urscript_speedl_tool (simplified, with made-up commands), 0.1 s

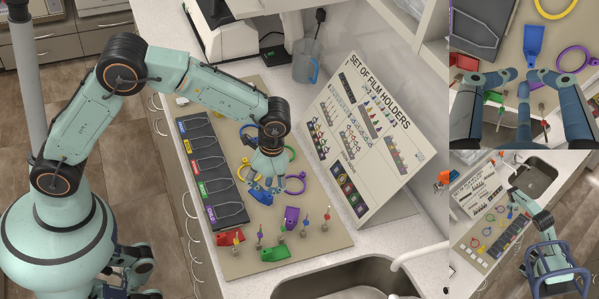R 101 993 774, -1 100 -1, 97 1 23, 14, tips 0 -19 144, 11 6 142, -11 6 142. Base. Camera 1086, -1 74 68, 100 1 0

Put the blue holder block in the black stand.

speedl(in_tool([0.025, 0.028, 0.076, -0.01, 0.02, 0.17]), a=5)
rq_move(198)
set_thumb([0.000, 0.000, 0.000])
set_index([0.000, 0.000, 0.000])
set_middle([0.000, 0.000, 0.000])
set_base([0.000, 0.000, 0.00])
